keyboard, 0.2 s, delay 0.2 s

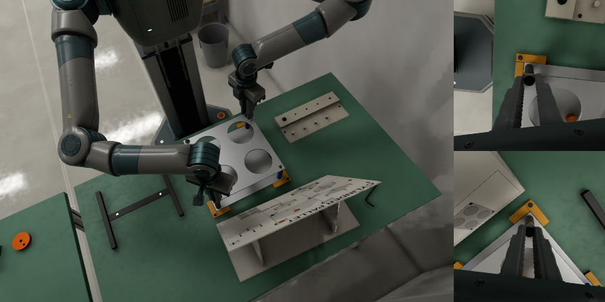R -104 914 343, 0 100 0, -93 0 38, 13. L 5 913 660, 0 100 0, 65 0 -76, 19. Base. Camera 1013, -7 87 48, 100 7 0

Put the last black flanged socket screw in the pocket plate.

R> r4 s1 z9 L> d1 r3 z3
